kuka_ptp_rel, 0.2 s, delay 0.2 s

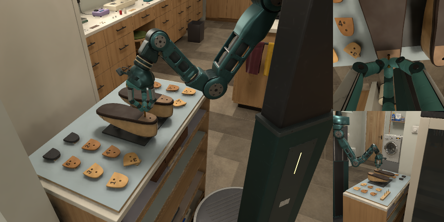R joints -76 24 118 13 -103 167, 162 419 156, 0 0 -100, 10 -99 0, 1, tips 0 -8 152, 8 5 152, -8 5 152. Torso joints 747. Base. Camera -594 615 664, 77 -29 -57, -38 -92 -5

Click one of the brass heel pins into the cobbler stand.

PTP_REL {A1 0.00, A2 -0.08, A3 -0.30, A4 -0.01, A5 0.37, A6 -0.09}
GRIP(0.0)
